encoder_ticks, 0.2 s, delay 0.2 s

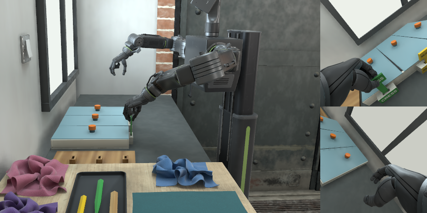R joints 90 102 -84 126 80 -59 22, 410 -399 203, 0 1 -100, 99 10 0, 39, tips 13 13 104, 20 65 105, 6 66 105, -9 34 55, -18 33 50. L joints 94 57 -116 137 28 -58 94, 438 127 100, 9 -16 -98, -98 17 -12, 0, tips 13 -34 104, 20 -47 105, 6 -46 105, -8 -36 47, -18 -35 43. Torso joints 693. Base. Camera 695 1467 501, -26 -93 -25, -96 26 3
3069,3204,1090,3485,2961,1374,2301,39,13,13,104,20,65,105,6,66,105,-9,34,55,-18,33,50,3119,2699,725,3604,2364,1384,3117,0,13,-34,104,20,-47,105,6,-46,105,-8,-36,47,-18,-35,43,693,0,0,2048

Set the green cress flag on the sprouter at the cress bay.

3069,3204,1090,3485,2961,1374,2300,40,13,13,104,20,65,105,6,66,105,-9,34,55,-18,33,49,3100,2695,723,3595,2342,1389,3124,0,16,-55,94,18,-37,101,4,-35,100,-8,-36,46,-18,-34,44,693,0,0,2048
